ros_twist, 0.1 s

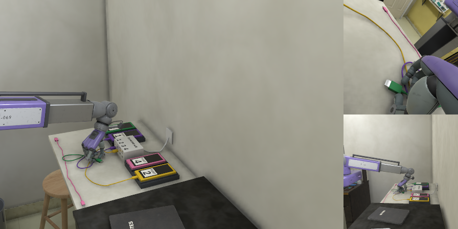R 574 139 -2, 5 -1 -100, -87 -49 -3, 7, tips 17 29 105, 18 66 105, 6 36 87, -9 31 79, -18 32 70. Base. Camera 263 -1152 781, 42 82 -39, 89 -45 3

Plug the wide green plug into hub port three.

twist: {linear: {x: 0.000, y: 0.000, z: 0.000}, angular: {x: 0.00, y: 0.00, z: 0.00}}
gripper: {position: 0.001}
thumb: {thumb_x: 0.010, thumb_y: 0.035, thumb_z: -0.010}
index: {index_x: 0.010, index_y: -0.022, index_z: -0.020}
middle: {middle_x: 0.004, middle_y: -0.006, middle_z: -0.031}
ring: {ring_x: 0.001, ring_y: -0.012, ring_z: -0.020}
little: {little_x: -0.006, little_y: 0.003, little_z: -0.019}
cmd_vel: {linear: {x: 0.000, y: 0.000}, angular: {z: 0.00}}
